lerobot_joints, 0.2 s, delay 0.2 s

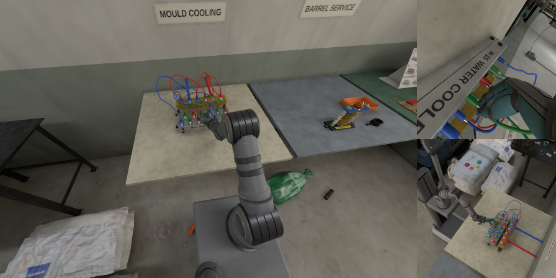R joints -6 44 -5 104 -24 -52 -67, 659 63 97, 94 -28 -21, 29 96 0, 1, tips 12 30 106, 19 45 104, 6 43 107. Torso joints 560. Base. Head -9 52. Camera 11 147 676, 62 -9 -78, -15 -99 0
{"j1.pos": -6.1, "j2.pos": 44.4, "j3.pos": -4.8, "j4.pos": 104.3, "j5.pos": -23.8, "j6.pos": -51.9, "j7.pos": -67.1, "grip.pos": 2, "thumb_x.pos": 12.1, "thumb_y.pos": 30.0, "thumb_z.pos": 105.6, "index_x.pos": 18.7, "index_y.pos": 45.1, "index_z.pos": 104.5, "middle_x.pos": 5.8, "middle_y.pos": 42.7, "middle_z.pos": 106.6, "t1.pos": 560.0, "forward.pos": 0.0, "left.pos": 0.0, "turn_left.pos": 0.0, "pan.pos": -8.5, "tilt.pos": 51.5}

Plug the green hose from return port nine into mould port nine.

{"j1.pos": -5.9, "j2.pos": 43.1, "j3.pos": -4.9, "j4.pos": 104.7, "j5.pos": -24.7, "j6.pos": -50.7, "j7.pos": -66.1, "grip.pos": 0, "thumb_x.pos": 14.5, "thumb_y.pos": 50.0, "thumb_z.pos": 98.1, "index_x.pos": 18.4, "index_y.pos": 40.2, "index_z.pos": 102.5, "middle_x.pos": 4.5, "middle_y.pos": 32.1, "middle_z.pos": 100.8, "t1.pos": 559.9, "forward.pos": -0.1, "left.pos": -0.1, "turn_left.pos": 0.0, "pan.pos": -8.6, "tilt.pos": 51.5}
